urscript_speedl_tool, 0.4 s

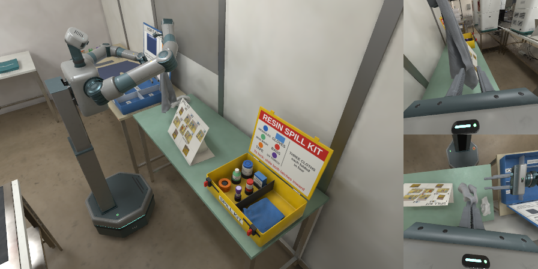R -276 730 1729, -16 99 4, -30 -9 95, 3. L -390 897 1788, 47 37 -80, -86 -1 -51, 36. Base. Camera 2094, -2 63 78, 100 4 0

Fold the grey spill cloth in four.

speedl(in_tool([0.000, 0.000, 0.000, 0.00, 0.00, 0.00]), a=5) # right
rq_move(243) # right
speedl(in_tool([0.000, -0.002, 0.006, 0.00, 0.00, 0.00]), a=5) # left
rq_move(183) # left
set_base([0.000, 0.000, 0.000])
